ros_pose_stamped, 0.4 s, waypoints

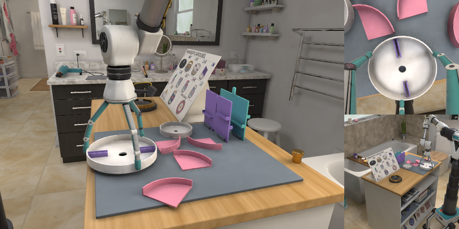R 99 -417 902, 0 0 -100, -94 34 0, 175, tips 0 -98 197, 86 51 197, -85 50 197. Base. Camera -497 -626 1219, 94 11 -32, 13 -99 3
pose: {position: {x: 0.0991, y: -0.4170, z: 0.9016}, orientation: {x: -0.575, y: 0.818, z: -0.001, w: 0.001}}
gripper: {position: 0.1749}
thumb: {thumb_x: 0.0000, thumb_y: -0.0979, thumb_z: 0.1971}
index: {index_x: 0.0864, index_y: 0.0513, index_z: 0.1965}
middle: {middle_x: -0.0852, middle_y: 0.0501, middle_z: 0.1971}
base: {forward: 0.0000, left: 0.0000, turn_left: 0.000}

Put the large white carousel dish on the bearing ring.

pose: {position: {x: 0.1501, y: -0.4075, z: 0.9537}, orientation: {x: -0.559, y: 0.829, z: -0.001, w: 0.000}}
gripper: {position: 0.1707}
thumb: {thumb_x: 0.0000, thumb_y: -0.0620, thumb_z: 0.2051}
index: {index_x: 0.0397, index_y: 0.0212, index_z: 0.2055}
middle: {middle_x: -0.0382, middle_y: 0.0221, middle_z: 0.2061}
base: {forward: 0.0001, left: 0.0000, turn_left: 0.000}
